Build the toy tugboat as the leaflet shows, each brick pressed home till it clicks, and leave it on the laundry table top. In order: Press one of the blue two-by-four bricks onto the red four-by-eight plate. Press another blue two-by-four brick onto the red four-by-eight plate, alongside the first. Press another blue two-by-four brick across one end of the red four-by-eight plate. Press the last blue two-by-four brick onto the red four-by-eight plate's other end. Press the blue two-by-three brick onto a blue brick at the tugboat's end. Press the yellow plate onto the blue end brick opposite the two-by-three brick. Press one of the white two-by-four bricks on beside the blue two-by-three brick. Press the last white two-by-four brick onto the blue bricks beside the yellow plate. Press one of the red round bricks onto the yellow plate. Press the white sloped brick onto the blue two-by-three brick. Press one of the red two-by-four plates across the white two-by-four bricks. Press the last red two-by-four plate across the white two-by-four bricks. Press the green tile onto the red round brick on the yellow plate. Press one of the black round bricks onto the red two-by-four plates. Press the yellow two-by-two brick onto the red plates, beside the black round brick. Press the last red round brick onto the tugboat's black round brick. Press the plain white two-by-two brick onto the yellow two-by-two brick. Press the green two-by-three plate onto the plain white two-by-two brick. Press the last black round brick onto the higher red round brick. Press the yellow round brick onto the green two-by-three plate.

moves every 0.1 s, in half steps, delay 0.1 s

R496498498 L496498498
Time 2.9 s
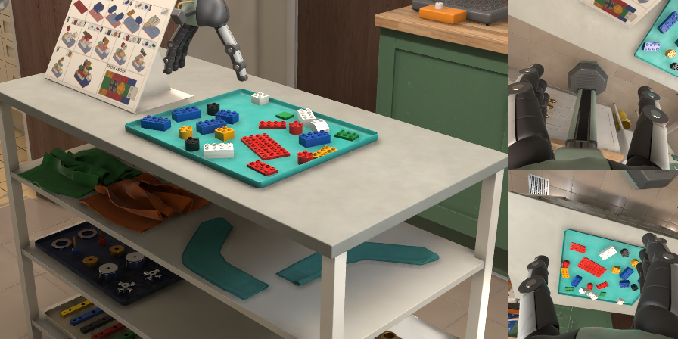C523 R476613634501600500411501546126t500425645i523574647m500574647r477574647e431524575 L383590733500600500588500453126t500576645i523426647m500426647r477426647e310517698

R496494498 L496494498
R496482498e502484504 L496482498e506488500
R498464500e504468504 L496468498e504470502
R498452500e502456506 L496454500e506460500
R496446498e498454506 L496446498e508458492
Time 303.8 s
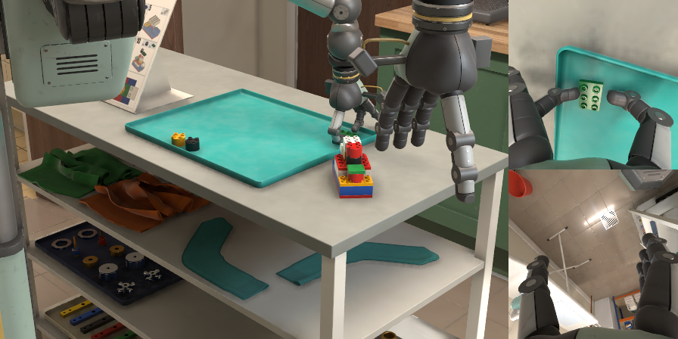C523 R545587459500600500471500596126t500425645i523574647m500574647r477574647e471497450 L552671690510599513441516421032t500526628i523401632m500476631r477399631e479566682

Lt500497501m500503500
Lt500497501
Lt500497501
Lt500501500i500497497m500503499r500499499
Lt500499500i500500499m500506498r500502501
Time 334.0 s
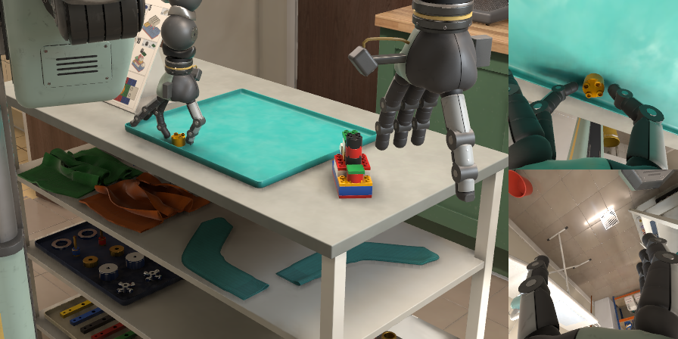C523 R545587460500600499471501596126t500425645i523574647m500574647r477574647e472498450 L456666684495600502588506453042t500531645i523397629m500471647r477398629e405556713

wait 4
L500500498
hold
hold
hold
Lt500497500m500504500
Lt500493500m500507500
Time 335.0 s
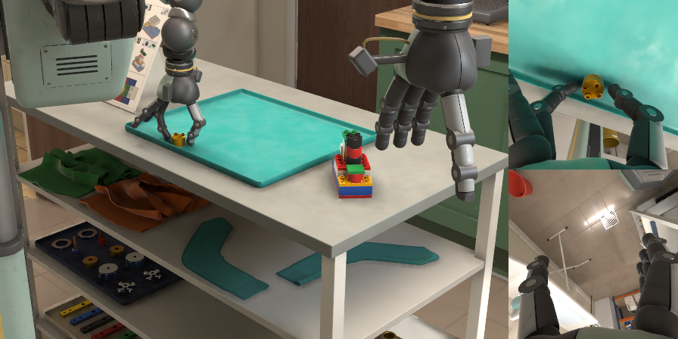C523 R545587460500600499471501596126t500425645i523574647m500574647r477574647e472498450 L456667684495600502588506453041t500530645i523397629m500471647r477398629e406556713

Lt500490500m500510500
Lt500495500m500505500
Lt500495500m500505500
Lt500498499m500506498
Lt500493498i500503503m500513496r500505504
Lt500488496i500506506m500520492r500506505
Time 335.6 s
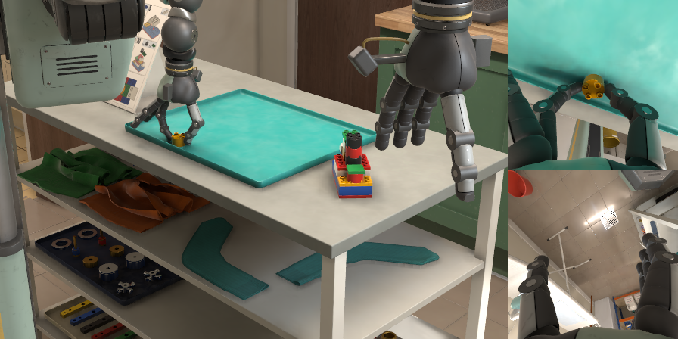C523 R545587460500600499471501596126t500425645i523574647m500574647r477574647e472498450 L456667684495600502588506453028t500524645i523397629m500478647r477398629e406556713

Lt500487496i500507506r500506505
Lt500486496i500508506m500519493r500506505
Lt500486495i500507505r500506505
Li500505504r500507505
Li500502501r500507504
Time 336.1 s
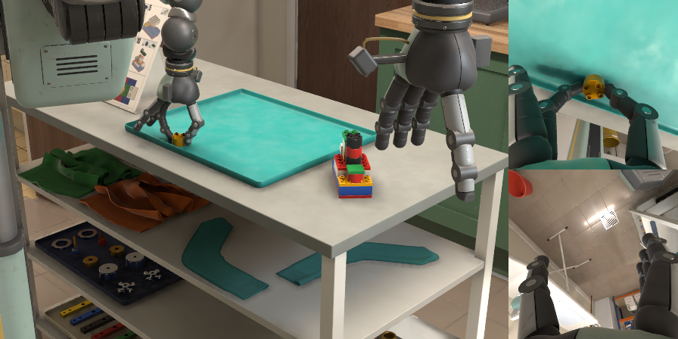C523 R545587460500600499471501596126t500425645i523574647m500574647r477574647e472498450 L456667684495600502588505453026t500523645i523411640m500480646r477407637e406556713

L498490500r500507504
L498474500t500487496r500507504
L512458491i500503502m500520493r500507504
L535444480i500505503r500506503
L557446469500498500500
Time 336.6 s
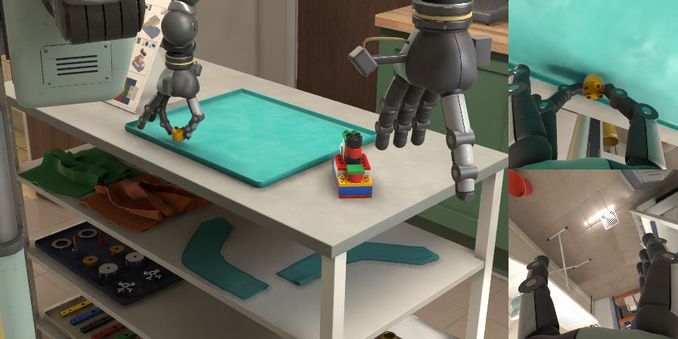C523 R545586460500600499471501596126t500425645i523574647m500574647r477574647e472498450 L458660683495600502588505453026t500523645i523413641m500479646r477418643e407554713

L574458458500494500500i500502501r500503501
L584468452500492500500i500502501r500503501
L588474452500492500500
L586476452500492500500
L584478452500492500500
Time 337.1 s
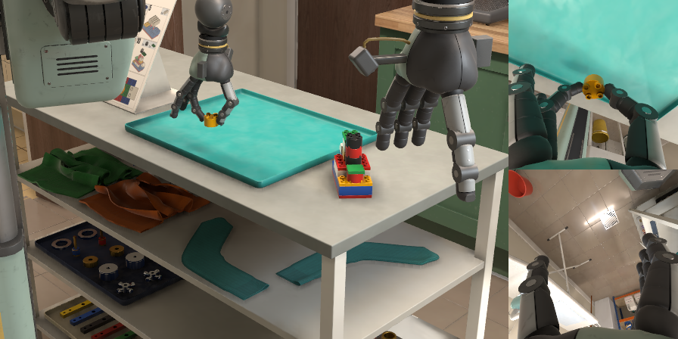C523 R545587460500600499471501596126t500425645i523574647m500574647r477574647e472498450 L480650671495600502591505458026t500523645i523417643m500479646r477422645e435548711

L584478452500492498500
L584478452500492498500
L586476452500492500500e592472454
L586478452500492500500e588468448
L586476452500492498500e581468442
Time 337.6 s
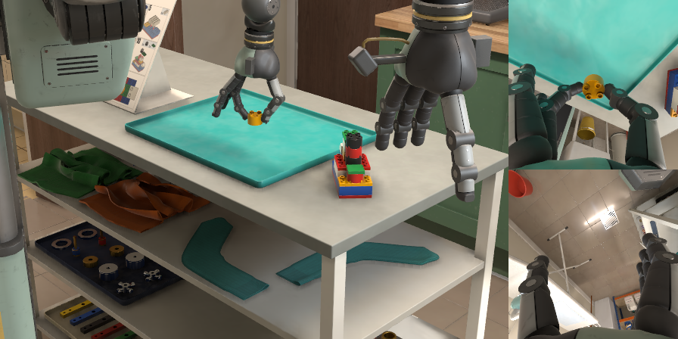C523 R545587460500600499471501596126t500425645i523574647m500574647r477574647e471498450 L504644658495600502594506465026t500523645i523417643m500479646r477423645e460542699

L584478452500492498500e577468436
L584476454500492498500
L586476454500492498500
L586478454500492500500
L586480452500494500500
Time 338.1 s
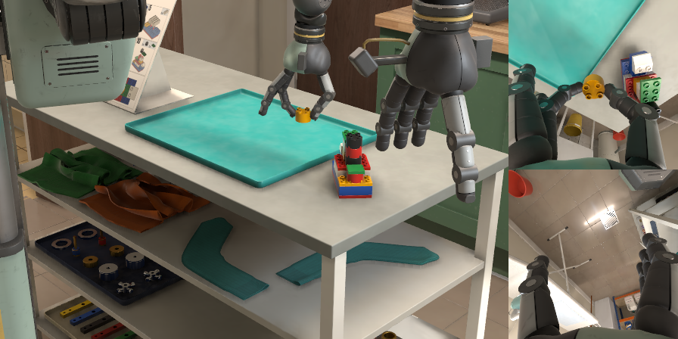C523 R545587459500600499471501596126t500425645i523574647m500574647r477574647e471498450 L528638644495600502596505473026t500523645i523417643m500479646r477423645e479537682

L578482456500494498500
L566488463
L547500474500498498500
L525512485
L510514496
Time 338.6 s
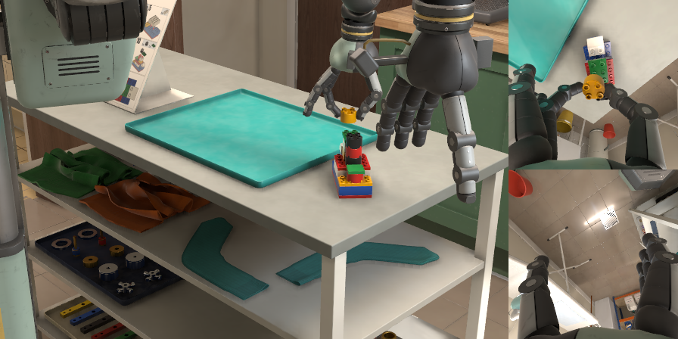C523 R545587459500600500471501596126t500425645i523574647m500574647r477574647e471497450 L546636634495600501597505476026t500523645i523417643m500479646r477423645e490539667

hold
hold
hold
hold
hold
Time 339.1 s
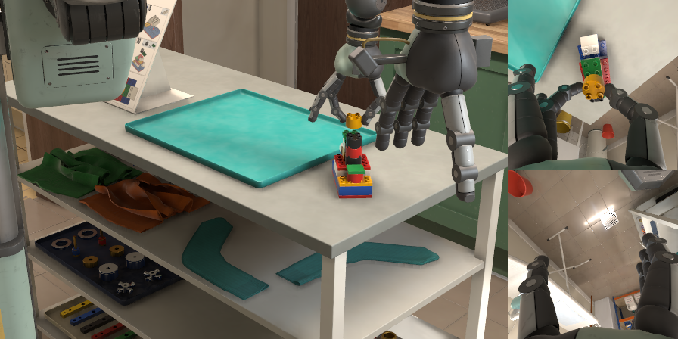C523 R545587459500600500471501596126t500425645i523574647m500574647r477574647e471497450 L547638634495600501597505476026t500523645i523417643m500479646r477423645e490539666

hold
L496498504
hold
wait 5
L494500502500502502500
L494502502498504502500
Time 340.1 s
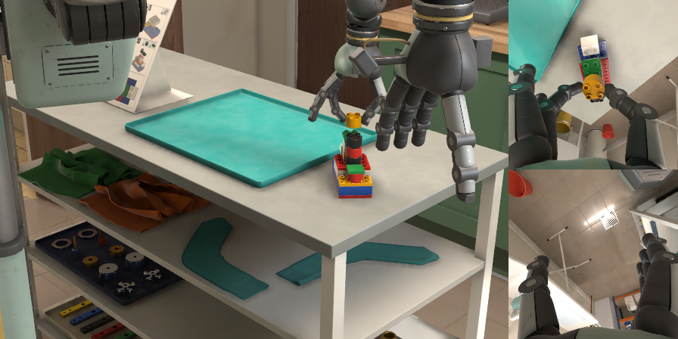C523 R545587459500600500471501596126t500425645i523574647m500574647r477574647e471497450 L547638634495600501597505476026t500523645i523417643m500479646r477423645e490539666

L494506500
L496510500
L496512502
L498512502
L498508500
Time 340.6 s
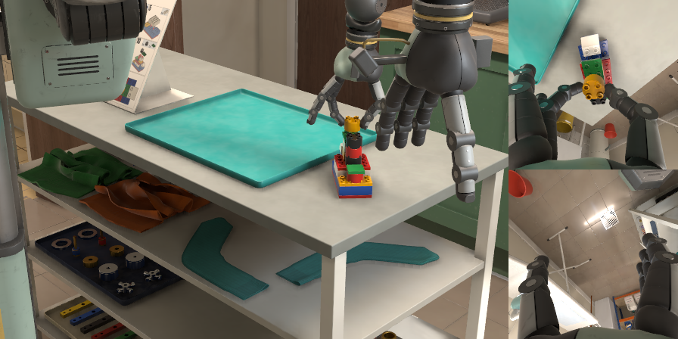C523 R545587459500600500471501596126t500425645i523574647m500574647r477574647e471497450 L546640634494600501597506475026t500523645i523417643m500479646r477423645e490541667

L496504498
L496504500
L496508502
L498508502
L498508500
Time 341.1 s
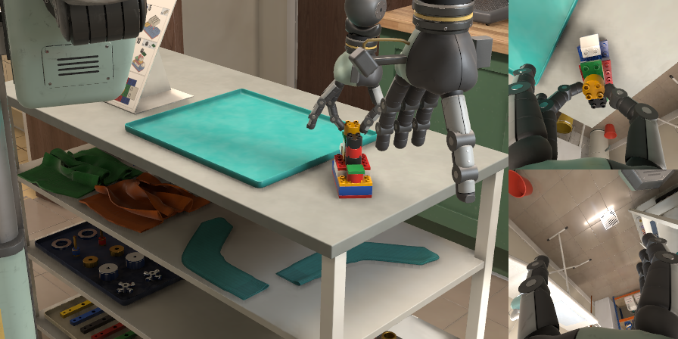C523 R545587459500600500471501596126t500425645i523574647m500574647r477574647e471497450 L546643634494600501597506475026t500523645i523417643m500479646r477423645e490542666

L496510500
L496516502
hold
hold
L496504500
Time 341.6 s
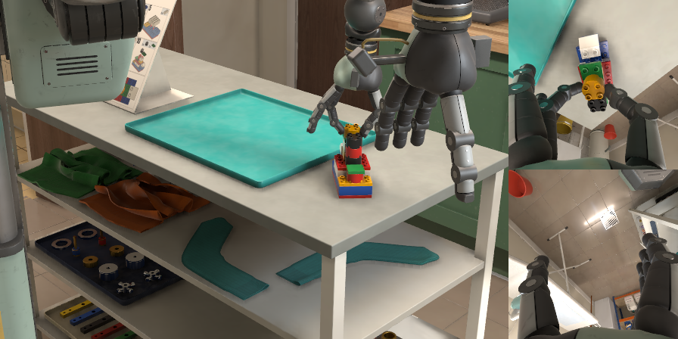C523 R545587459500600500471501596126t500425645i523574647m500574647r477574647e471497450 L546644634495600501597505475026t500522644i523417643m500479646r477423645e491543666

L496498500
L496498502
hold
hold
L496506500t500484494m500524490r500499500
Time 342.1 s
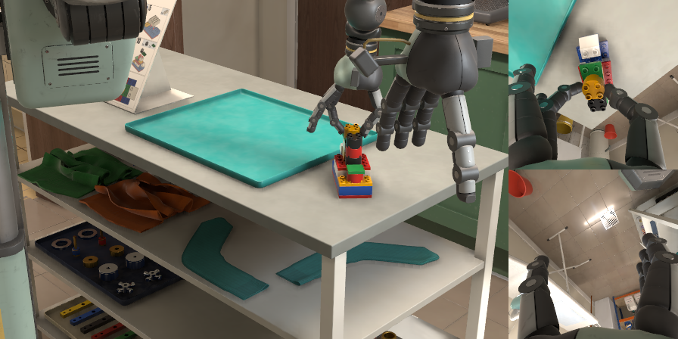C523 R545587459500600500471500596126t500425645i523574647m500574647r477574647e471497450 L546644634494600501597506474026t500523645i523417643m500479647r477423645e491543666

L496514500t500477490m500535483r500498499
L496520502t500475489m500537481r500499500
L496522502t500475489i500501500m500538480
L496522502t500474488m500540478r500501500
L496520502t500473488i500502500m500542477
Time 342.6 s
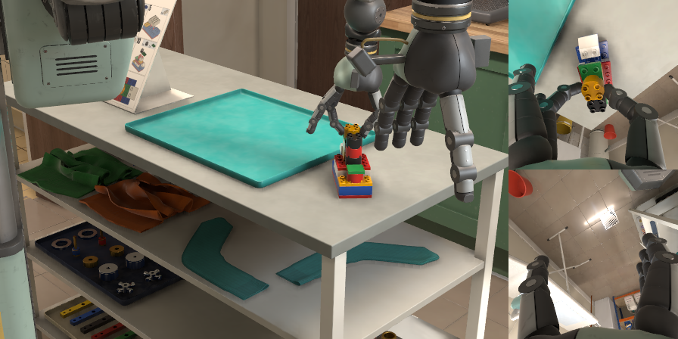C523 R545587459501600500471501596126t500425645i523574647m500574647r477574647e471497450 L547644634495600501597505475024t500521644i523418644m500479646r477421645e491544666

L494510502t500473487i500503501m500543475r500501500
L494500502t500471486i500504502m500545473
L494500502m500546473
Lm500546472
hold
